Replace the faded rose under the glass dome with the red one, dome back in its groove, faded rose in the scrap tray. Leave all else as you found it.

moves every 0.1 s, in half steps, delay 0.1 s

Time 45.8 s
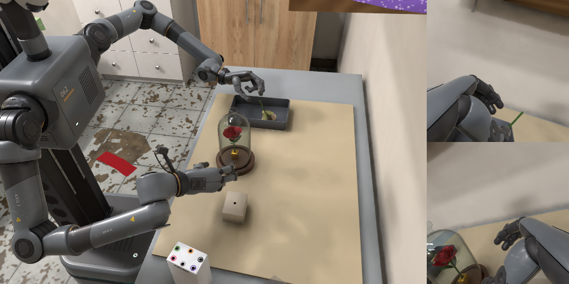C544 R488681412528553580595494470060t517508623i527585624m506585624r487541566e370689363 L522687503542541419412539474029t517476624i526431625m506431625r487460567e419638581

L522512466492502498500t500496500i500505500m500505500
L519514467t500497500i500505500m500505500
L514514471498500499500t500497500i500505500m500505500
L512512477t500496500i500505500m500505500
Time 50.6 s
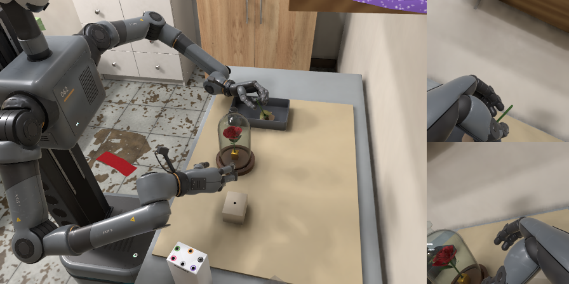C544 R489681412528553580595494470060t517508623i527585624m506585624r487541566e370689363 L525691496539527412412540473019t517470624i525435625m506435625r487460567e426647575

Lt500495500i500505500m500505500
Lt500495500i500505500m500505500
Lt500495500i500505500m500505500
Lt500494500i500505500m500505500
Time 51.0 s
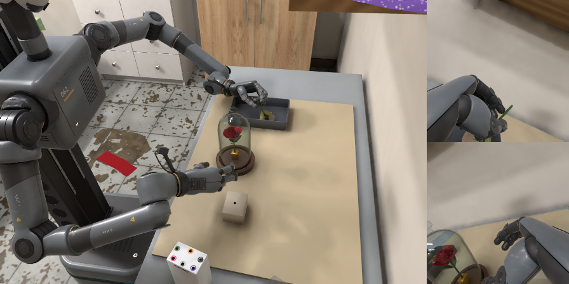C544 R489681412528553580595494470060t517508623i527585624m506585624r487541566e370689363 L525691496539527412412540473006t517464624i525441625m506442625r487460567e426647575

Li500505500m500505500
Lt500499500m500500499
Lt501494498i500502499m500502498r500500499
Lt501489496i500503498m500504498r500500497
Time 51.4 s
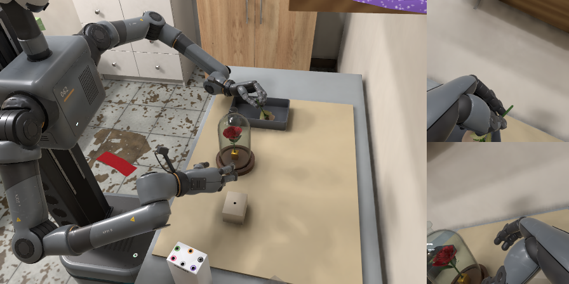C544 R489681412528553580595494470060t517508623i527585624m506585624r487541566e370689363 L525691496539527412412540473001t516462625i524445625m506445625r487460567e426647575

Lt502487495i500504498m500505498
Lt501487495i500506497m500506497r500500497
Lt502486495i499508497m500507497r500500497e490514502
Lm500507497r500500497e483528503
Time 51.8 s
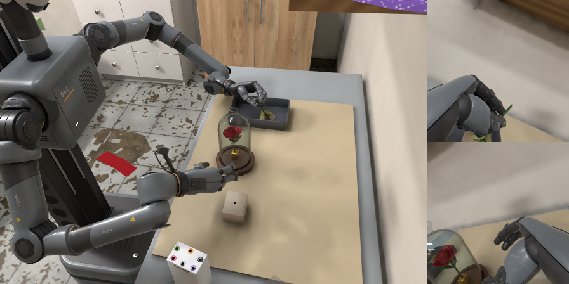C544 R489681412528553580595494470060t517508623i527585624m506585624r487541566e370689363 L525691496539527412412540473000t517460624i524444625m506445625r487460564e426647575

Lt502486495r500500497e479534503
Lr500500497e479534501
Le480532499
Lr500499498e480532499
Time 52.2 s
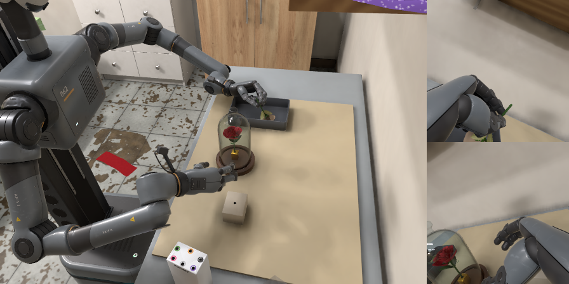C544 R489681412528553580595494471060t517508623i527585624m506585624r487541566e370689363 L525691496539527412412540473000t517459624i524444624m506445624r487460560e421653575

L501500498e481532497
Le482530495
L502496501r500499499e485518499
L502486501501500503500e492504503
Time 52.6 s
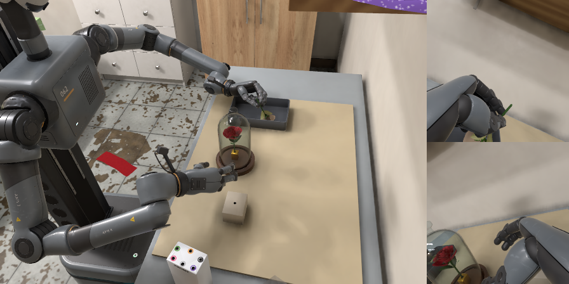C544 R489681412528553580595494471060t517508623i527585624m506585624r487541566e370689363 L525691496539527412412540473000t517459624i524444624m506445624r487459558e417660575

L502482496504498504500e496492507
L502484496511496510500m500505498r500499499e498486508
L504490496517492515500e496486509
L507490495521490520500
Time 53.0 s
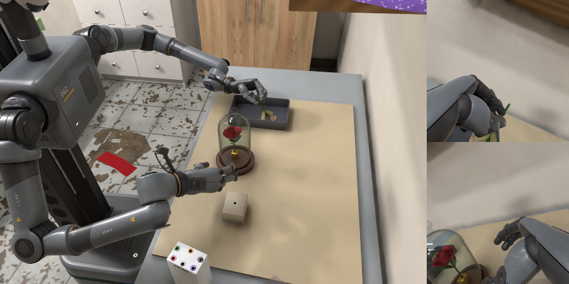C544 R489681412528553580595494470060t517508623i527585624m506585624r487541566e370689363 L526689496539532414411537473000t516459623i524444624m506447624r487458557e416659576

L506492492525490522500
L506492492527490522500e504504496
L505496494528490525500e514498494
L509496496526488524500e523494489
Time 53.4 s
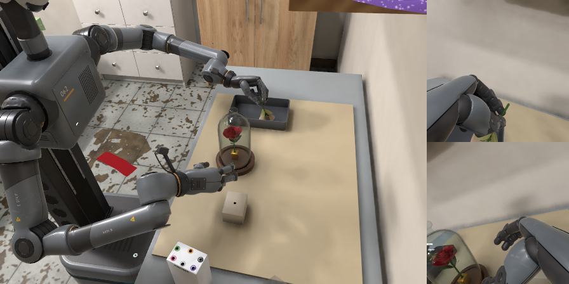C544 R489681412528553580595494471060t517508623i527585624m506585624r487541566e370689363 L527688495538552424408527472000t516459623i524444624m506447624r486457557e416659576

L510500494526488524500e530492486
L510502494527490522500e536490482
L509506496529490523500
L511508496528488525500
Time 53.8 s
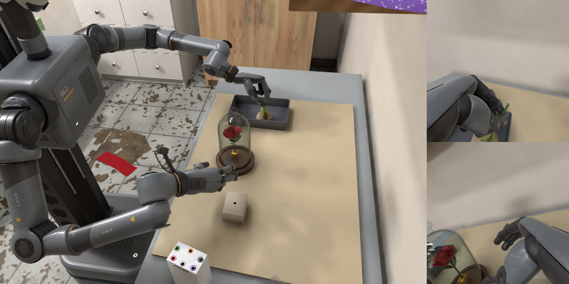C544 R489681412528553580595494470060t517508623i527585624m506585624r487541566e370689363 L529689494533572439406517469000t516459623i524444624m506447624r486457557e422658573

L511508496528488525500
L508512497528490525500
L509516500529490523500
L511516501527488522500
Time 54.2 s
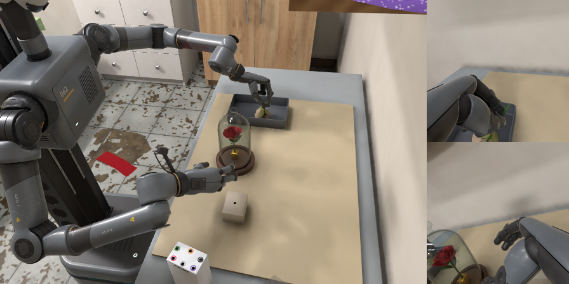C544 R489681412528553580595494470060t517508623i527585624m506585624r487541566e370689363 L531691494523588457407506463000t516459623i524445624m506446624r486457557e432655567

L510518503526488524500
L508520502528488525500t502488495m500504498
L507522504528490525500
L507520504526490524500t502491497i500506498m500503499
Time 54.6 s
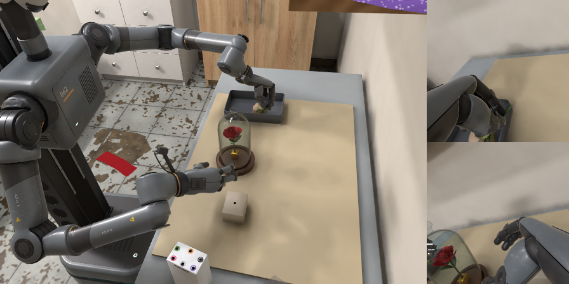C544 R488681412528553580595494470060t517508623i527585624m506585624r487541566e370689363 L532695495509597477410498456000t516459623i524445624m506446624r486457557e441652558

L506520505527488522500
L506520505527488522500t502493498
L505522507527490522500t501493498i500503499m500503498
L504526509527490522500t501492497i500504498
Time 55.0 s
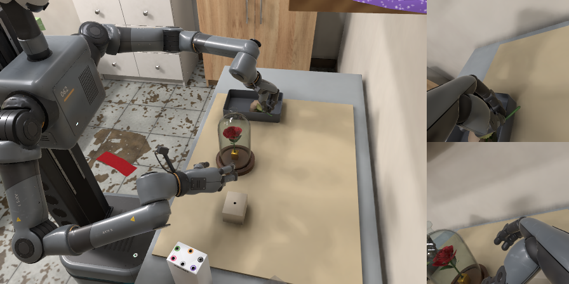C544 R489681412528553580595494470060t517508623i527585624m506585624r487541566e370689363 L533700497492600496416491447000t517456622i524446624m506447624r486457557e449650546

L501532512525490522500t502491497m500503498r500500501
L500538513521492520500t502490496i500503499m500503498e521480450
L500544513514494516500t502489496m500504498e514484462
L498550517510496512500t502491497i500501501m500503499r500500499e506498479
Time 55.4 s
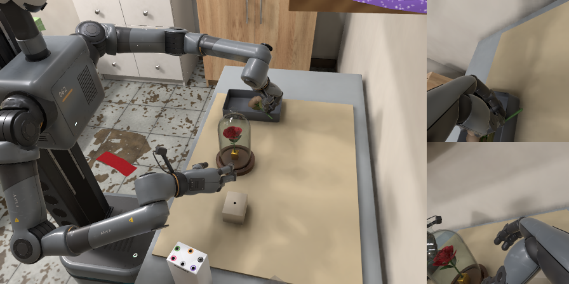C544 R488681412529553580595493470060t517508623i527585624m506585624r487541566e370689363 L533700497478597512420489440000t516457623i524449622m506448623r486457557e455644534

R506502505 L495558518t502495498i500497502m500501500r500499498e499514493
R508502506 L495566520504498506500t503490496i500499501m500503499r500500499e496520498
L495570520t503488495m500503498
L510510503499500502500t503488495 B500500500
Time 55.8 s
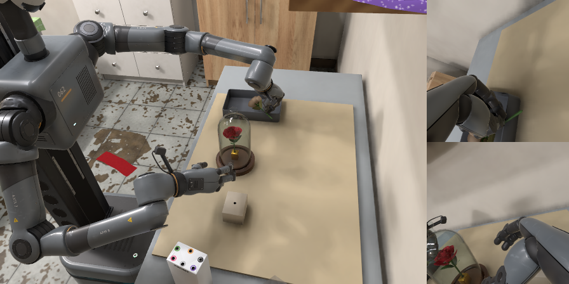C544 R487680412529552580595493470060t517508623i527585624m506585624r487541566e370688363 L534700497475596514422489439000t515459622i524452621m506449623r486457556e457642530

R512506504 Lt503489496i500497501
hold
Lt502490496i500498501
Lt502491496i500498501
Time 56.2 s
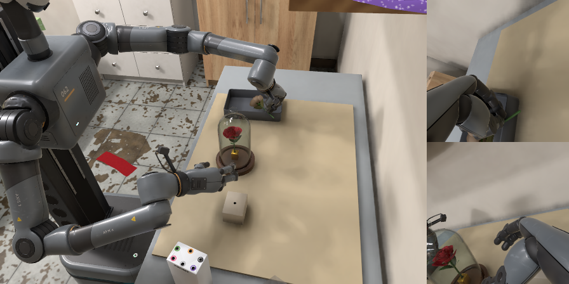C544 R489681413528553580595494471060t517508623i527585624m506585624r487541566e370689363 L535700498474596514422488439000t515457622i524450622m506449623r486457556e457641530

L501512503
R502502501 L502510501m500502499
L500508500i500498501
L500506500t501492496
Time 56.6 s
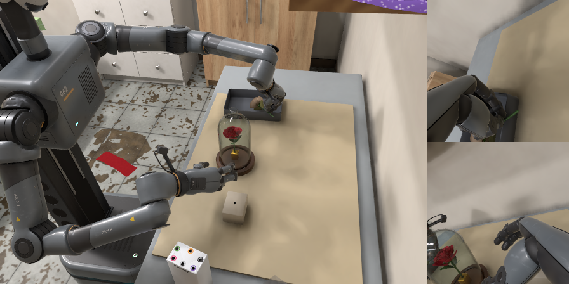C544 R488681413528553580595494470060t517508623i527585624m506585624r487541566e370689363 L535700498475596514422488439000t515457621i524449622m506448623r486457556e457641530

L499504502
Lt501495498i500497501m500501500r500499499
R502500501 L501504503t500503501i501494502m500497501
Lt500504501r500500501
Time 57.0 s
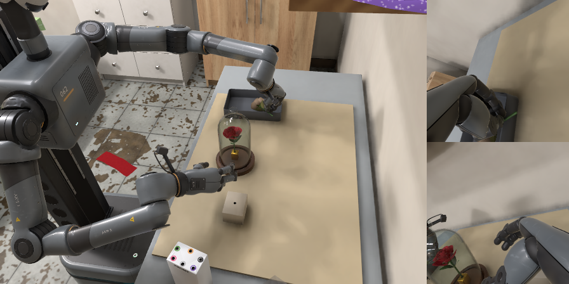C544 R488681412528553580595494470060t517508623i527585624m506585624r487541566e370689363 L535700497474596514422488439000t515457621i524448623m506448623r486457556e457641530

Lr500502503
Lt501499500i500496502m500501500r500502504
Lt502492497i500499500m500504498
Lt503488496i500501499m500506497r500499500
